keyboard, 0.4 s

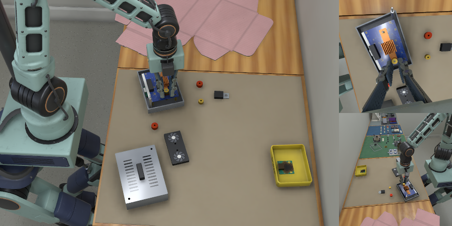R -20 1115 847, 1 100 0, 99 -1 17, 16. Base. Camera 1176, -1 82 57, 100 1 0

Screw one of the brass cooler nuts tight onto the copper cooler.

> a5 w1 e39 x2
